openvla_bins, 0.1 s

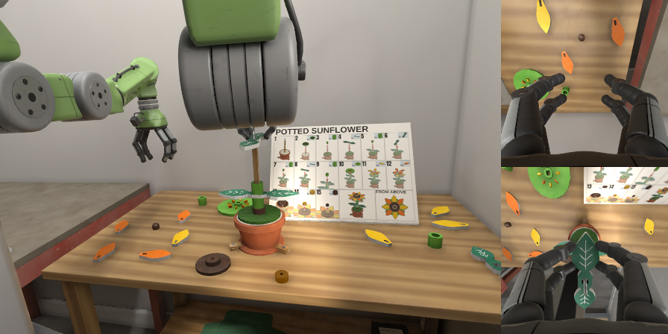R 19 -87 770, 8 96 25, 98 -2 -21, 28, tips 18 -20 147, 18 24 146, -18 25 146, -18 -23 146. L -297 -32 947, 8 96 26, -96 0 28, 58, tips 19 37 147, 18 -37 146, -18 -37 146, -18 37 146. Base. Camera 402, -7 -96 -26

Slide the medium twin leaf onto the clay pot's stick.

128 130 129 128 128 128 26 128 128 128 128 128 128 128 128 128 128 128 128 128 128 128 128 128 128 119 128 128 128 128 128 128 128 128 128 128 128 128 128 128 128
